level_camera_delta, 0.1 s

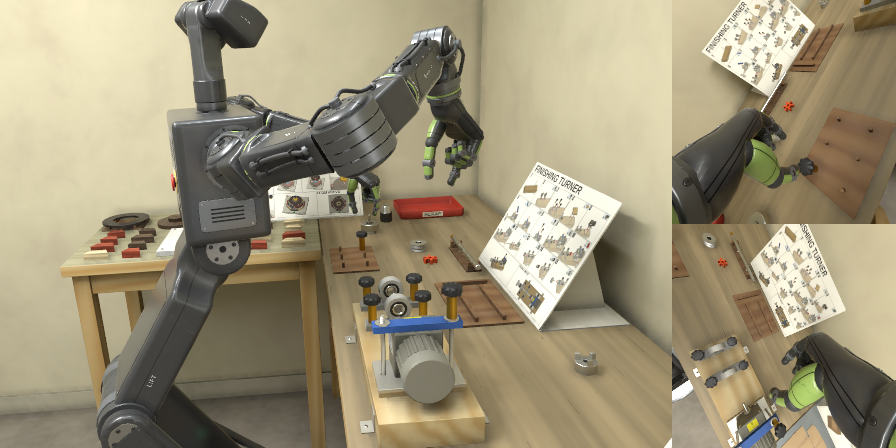R 179 236 1035, -28 94 -20, 78 34 53, 26, tips 15 18 124, 15 75 126, 7 44 74, -10 40 66, -22 39 60. L 61 457 1602, 0 100 0, -89 0 46, 29, tips 15 -17 124, 16 -77 125, 6 -44 74, -10 -40 66, -22 -39 59. Base. Camera 1407, -1 29 96, 100 5 0

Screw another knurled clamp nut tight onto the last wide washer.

R501501496501500500500t500500500i500500500m500500500r500500500l500500500 L501499497500500500501t500500500i500500500m500500500r500501500l500500500 B498514520
